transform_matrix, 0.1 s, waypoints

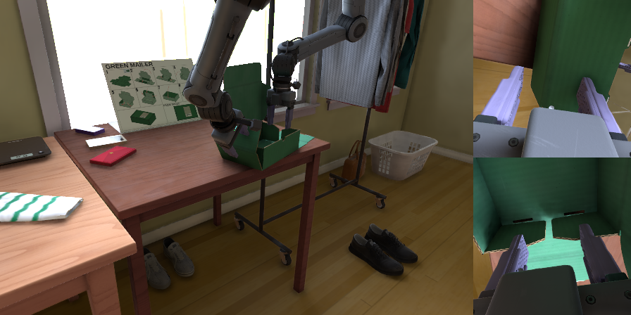R 197 -105 84, 1 0 -100, 100 -3 1, 63. L 183 192 99, 13 -71 -69, -5 -70 71, 65. Base. Camera -309 948 429, 51 -77 -39, -83 -55 1
right matrix: 0.029 0.999 0.012 0.197 1.000 -0.029 -0.004 -0.105 -0.003 0.012 -1.000 0.084; gripper: 0.063
left matrix: 0.990 -0.050 0.131 0.183 0.058 -0.703 -0.709 0.192 0.127 0.710 -0.693 0.099; gripper: 0.065
base: 0.000 0.000 0.000

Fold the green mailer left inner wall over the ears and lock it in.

right matrix: 0.038 0.999 0.007 0.196 0.999 -0.038 -0.003 -0.106 -0.002 0.007 -1.000 0.077; gripper: 0.065
left matrix: 0.991 -0.046 0.125 0.181 0.055 -0.711 -0.701 0.179 0.121 0.702 -0.702 0.101
